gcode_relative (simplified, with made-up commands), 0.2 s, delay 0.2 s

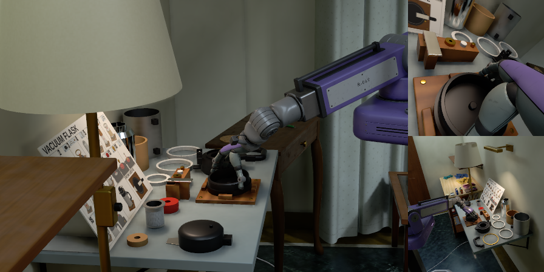R 442 412 46, 12 11 -99, 90 -42 6, 93, tips 16 -20 118, 22 111 114, 4 112 119, -12 110 117, -29 103 97. Base. Camera -425 1931 694, 50 -82 -28, -86 -52 -4

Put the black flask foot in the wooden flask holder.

G91 G1 X0.7 Y0.3 Z6.7
